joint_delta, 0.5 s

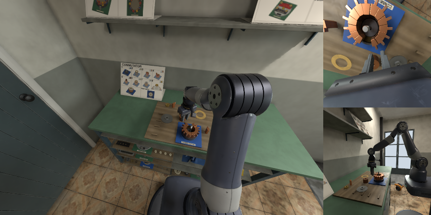R joints -14 36 86 0 58 -25, 502 116 105, 0 1 -100, -63 78 1, 22. Torso joints 513. Base. Camera 19 171 690, 68 15 -72, 22 -98 0

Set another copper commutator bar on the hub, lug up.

R486628282499592861500
